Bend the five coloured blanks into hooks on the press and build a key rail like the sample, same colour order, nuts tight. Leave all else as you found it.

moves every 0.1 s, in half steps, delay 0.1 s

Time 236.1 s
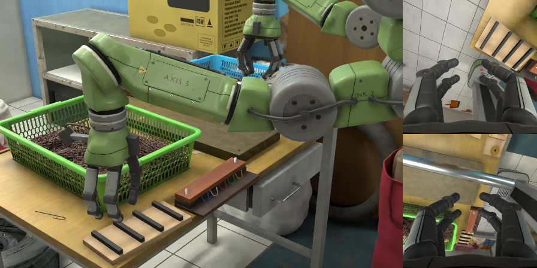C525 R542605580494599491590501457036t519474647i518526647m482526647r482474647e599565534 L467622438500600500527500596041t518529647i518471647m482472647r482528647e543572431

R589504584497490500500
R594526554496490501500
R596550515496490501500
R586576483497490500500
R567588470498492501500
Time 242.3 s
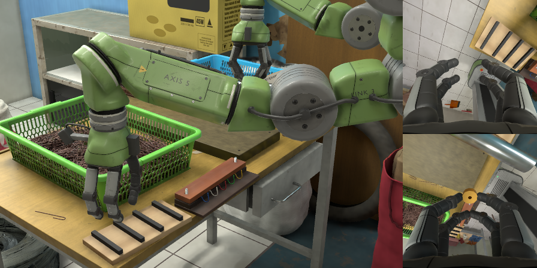C525 R531607562497599485597499475022t519481646i518519646m482506642r482493642e595565530 L467622438500600500527500596041t518529647i518471647m482472647r482528647e543572431

R444522385498496501500
R444522385498496501500
R444522385498496501500
R442522387498496501500
R443522388500496503500
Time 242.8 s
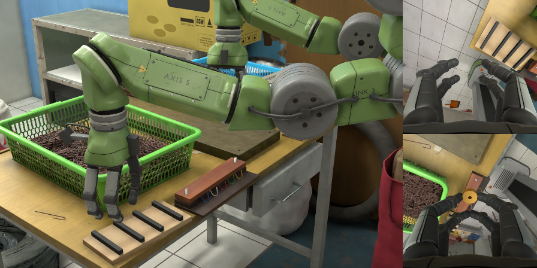C525 R516614533498599485598499479022t519481646i518519646m482506642r482493642e589570521 L467622438500600500527500596041t518529647i518471647m482472647r482528647e543572431

R443522388500496503500
R444522385500496503500
R445520387500496503500
R446522391498496501500
R456534413498496501500
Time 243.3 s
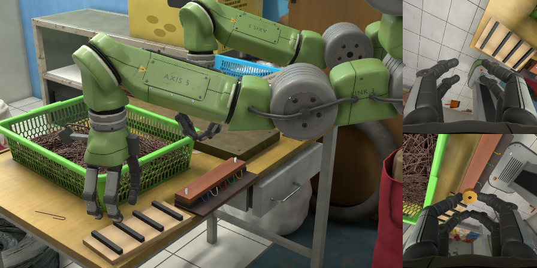C525 R501620503498599485598499483022t519481646i518519646m482506642r482493642e578573511 L467622438500600500527500596041t518529647i518471647m482472647r482528647e543572431

R469544439
R485546469
R497538492
R502524503
hold
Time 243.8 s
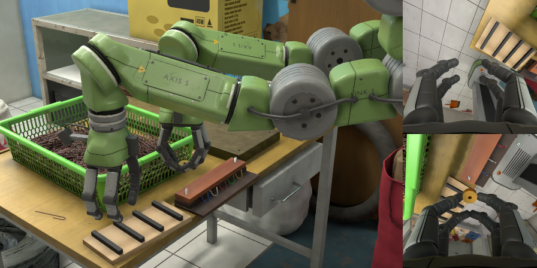C525 R493630489499599484599499484022t519481646i518519646m482506642r482493642e571574505 L466622438500600500527500596041t518529647i518471647m482472647r482528647e543572431

hold
hold
hold
hold
R504498502
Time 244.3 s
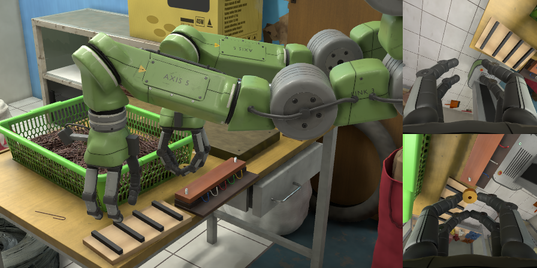C525 R493632489498599484599499484022t519481646i518519646m482506642r482493642e571575505 L467622438500600500527500596041t518529647i518471647m482472647r482528647e543572431

hold
R504498502
hold
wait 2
R503512505
R503528508
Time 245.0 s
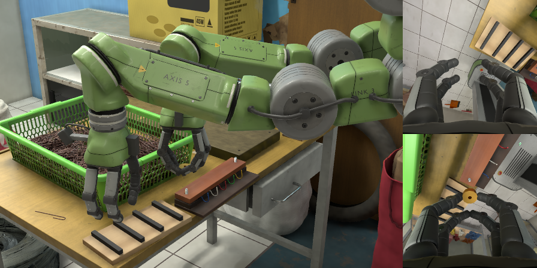C525 R493632489498599484599499484022t519481646i518519646m482506642r482493642e571575505 L467622438500600500527500596041t518529647i518471647m482472647r482528647e543572431

R505546511
R504552509
R505544507501500502500
R502528503
R504518502
